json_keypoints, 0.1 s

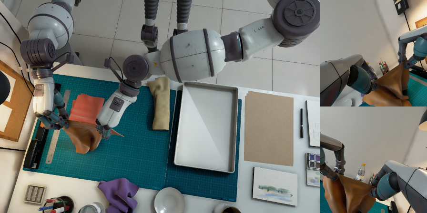R 786 -277 222, 43 30 -85, 90 -4 44, 0, tips 21 47 154, 31 63 155, 6 60 154. L 787 -127 228, 35 -26 -90, -89 20 -40, 0, tips 24 -47 154, 30 -67 156, 5 -60 154. Base. Camera 924 79 1038, -29 -3 -96, -14 99 1
{"right": {"points": [734.3, -312.2, 324.1, 776.7, -276.1, 217.3, 794.7, -276.9, 226.1], "thumb": [20.7, 47.5, 154.0], "index": [30.5, 63.0, 155.1], "middle": [5.8, 60.2, 154.1]}, "left": {"points": [745.6, -95.3, 335.9, 778.4, -124.6, 223.8, 796.3, -128.5, 231.8], "thumb": [24.3, -47.3, 154.2], "index": [30.2, -66.6, 156.0], "middle": [5.5, -60.1, 154.5]}, "base": [0.0, 0.0, 0.000]}

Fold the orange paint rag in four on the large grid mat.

{"right": {"points": [730.3, -320.5, 347.6, 770.9, -284.5, 240.1, 789.0, -284.8, 248.7], "thumb": [22.6, 65.8, 147.8], "index": [29.2, 51.0, 150.6], "middle": [5.8, 56.2, 152.4]}, "left": {"points": [740.0, -100.1, 356.0, 773.8, -129.4, 244.1, 792.0, -132.7, 252.4], "thumb": [22.2, -58.1, 150.8], "index": [30.0, -55.8, 152.9], "middle": [5.7, -58.3, 153.6]}, "base": [0.1, 0.2, 0.000]}
